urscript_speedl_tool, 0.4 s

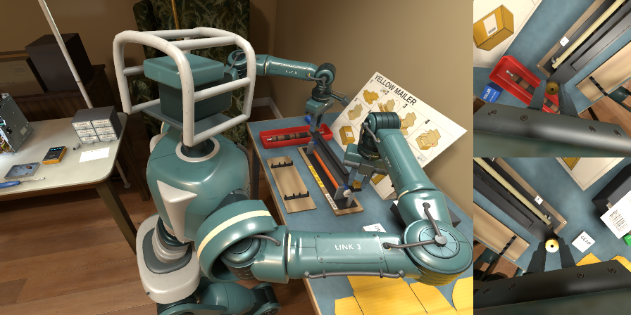R 340 550 507, 2 100 4, 91 -1 -42, 25. L 288 555 807, 1 100 -1, -75 0 -66, 25. Base. Camera 679, -2 66 75, 100 3 0

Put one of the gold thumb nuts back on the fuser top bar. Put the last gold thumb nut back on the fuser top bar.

speedl(in_tool([0.004, 0.002, 0.002, 0.00, 0.08, 0.00]), a=5) # right
rq_move(208) # right
speedl(in_tool([0.000, 0.004, 0.008, 0.00, -0.01, 0.00]), a=5) # left
rq_move(210) # left
set_base([0.000, 0.000, 0.000])
